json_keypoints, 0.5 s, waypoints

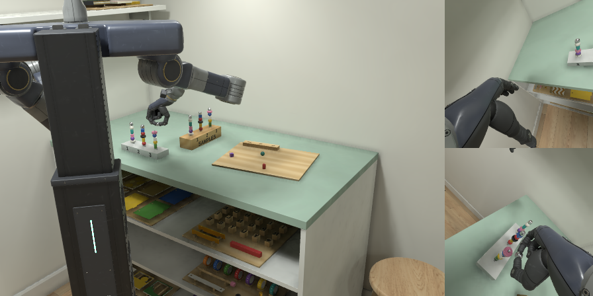R 554 -194 127, 2 3 -100, 55 83 3, 3, tips 18 33 106, 18 58 108, 7 44 64, -10 43 57, -22 42 52. L 496 182 218, 0 0 -100, -100 0 0, 96, tips 15 12 123, 21 -106 124, 4 -106 125, -13 -107 122, -28 -104 102. Base. Camera -1185 -183 683, 92 -15 -36, -17 -99 -2
{"right": {"points": [552.0, -197.4, 247.2, 547.7, -203.7, 126.9, 560.5, -184.3, 127.7], "thumb": [17.9, 33.0, 106.4], "index": [18.4, 58.3, 108.2], "middle": [6.6, 44.3, 64.4], "ring": [-10.0, 42.6, 56.9], "little": [-21.9, 41.5, 51.7]}, "left": {"points": [496.1, 181.6, 338.1, 437.9, 181.9, 218.2, 553.9, 181.9, 218.0], "thumb": [15.0, 12.0, 123.1], "index": [21.1, -105.7, 124.2], "middle": [4.0, -106.2, 125.3], "ring": [-12.5, -106.9, 121.5], "little": [-28.1, -104.4, 102.2]}, "base": [0.0, 0.0, 0.000]}

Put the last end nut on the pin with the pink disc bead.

{"right": {"points": [556.3, -186.1, 247.2, 552.9, -191.0, 127.0, 563.2, -173.9, 127.6], "thumb": [16.9, 35.0, 105.4], "index": [19.2, 53.6, 106.1], "middle": [6.6, 44.5, 65.1], "ring": [-10.1, 42.8, 56.8], "little": [-21.3, 40.6, 52.2]}, "left": {"points": [494.9, 182.2, 338.1, 436.7, 182.4, 218.2, 552.7, 182.3, 218.0]}, "base": [0.0, 0.1, 0.000]}
